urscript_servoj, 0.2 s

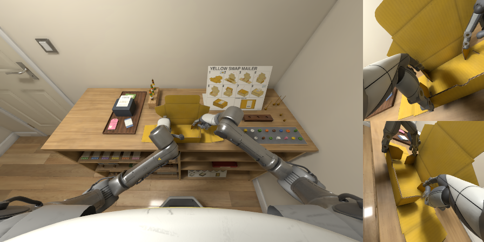R joints 19 36 -37 123 34 -73 13, 533 -136 58, 0 0 -100, 73 69 0, 0, tips 27 85 102, 31 119 131, 6 44 71, -11 41 63. L joints 14 16 -50 119 -21 -90 59, 521 80 67, 18 2 -98, -98 -10 -19, 101, tips 9 7 133, 25 -108 136, 7 -111 133, -11 -103 131. Torso joints 835. Base. Head 0 52. Camera 127 -1 667, 62 0 -79, 0 -100 0
servoj([0.3245, 0.6207, -0.6544, 2.1397, 0.5913, -1.2718, 0.2277]) # right
rq_move(255) # right
set_thumb([0.027, 0.085, 0.102]) # right
set_index([0.031, 0.119, 0.131]) # right
set_middle([0.006, 0.044, 0.071]) # right
set_ring([-0.011, 0.041, 0.063]) # right
servoj([0.2362, 0.2839, -0.8757, 2.0790, -0.3638, -1.5779, 1.0215]) # left
rq_move(7) # left
set_thumb([0.009, 0.007, 0.133]) # left
set_index([0.025, -0.108, 0.136]) # left
set_middle([0.007, -0.111, 0.133]) # left
set_ring([-0.011, -0.103, 0.131]) # left
set_torso([0.835])
set_base([0.000, 0.000, 0.0000])
set_head([0.0001, 0.9067])

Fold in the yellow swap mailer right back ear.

servoj([0.3601, 0.6890, -0.6209, 2.1784, 0.7286, -1.2800, 0.1613]) # right
set_index([0.031, 0.121, 0.131]) # right
set_middle([0.006, 0.044, 0.069]) # right
servoj([0.2381, 0.2811, -0.8638, 2.0656, -0.3266, -1.5853, 1.0147]) # left
rq_move(16) # left
set_thumb([0.009, 0.006, 0.134]) # left
set_middle([0.007, -0.106, 0.135]) # left
set_ring([-0.011, -0.104, 0.131]) # left
set_base([0.000, 0.000, 0.0001])
